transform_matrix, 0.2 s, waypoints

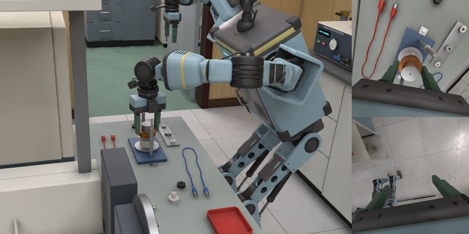R 305 -421 215, 0 0 -100, 0 -100 0, 110. L 585 259 83, 1 0 -100, -98 -18 -1, 57. Base. Camera 901 1500 716, -29 -86 -42, -95 30 4
right matrix: 1.000 -0.002 0.001 0.305 -0.002 -1.000 0.001 -0.421 0.001 -0.001 -1.000 0.215; gripper: 0.110
left matrix: 0.180 -0.984 0.007 0.585 -0.984 -0.180 0.004 0.259 -0.003 -0.007 -1.000 0.083; gripper: 0.057
base: 0.000 0.000 0.000

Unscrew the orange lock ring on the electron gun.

right matrix: 1.000 -0.002 0.002 0.305 -0.002 -1.000 0.001 -0.421 0.002 -0.001 -1.000 0.215
left matrix: 0.172 -0.985 0.006 0.585 -0.985 -0.172 0.004 0.258 -0.003 -0.006 -1.000 0.082; gripper: 0.071
